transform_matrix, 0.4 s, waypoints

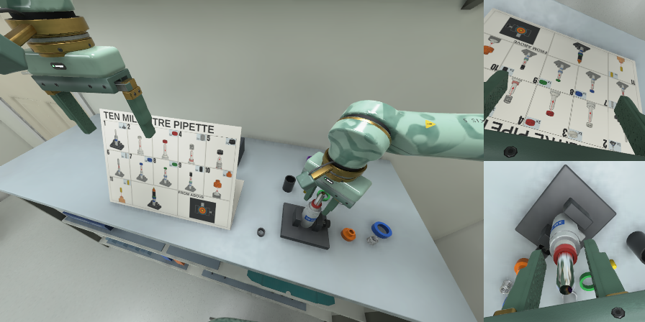R 414 -155 133, 1 0 -100, 71 70 0, 40. L 413 261 320, 0 0 -100, 1 100 0, 110. Base. Camera 186 8 484, 71 7 -70, 10 -99 0
right matrix: -0.704 0.711 0.005 0.414 0.711 0.704 -0.002 -0.155 -0.005 0.002 -1.000 0.133; gripper: 0.040
left matrix: -1.000 0.007 -0.001 0.413 0.007 1.000 -0.001 0.261 0.001 -0.001 -1.000 0.320; gripper: 0.110
base: 0.000 0.000 0.000

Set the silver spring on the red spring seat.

right matrix: -0.704 0.711 0.006 0.414 0.711 0.704 -0.002 -0.163 -0.005 0.003 -1.000 0.187
left matrix: -1.000 0.007 0.000 0.413 0.007 1.000 -0.001 0.261 0.000 -0.001 -1.000 0.320
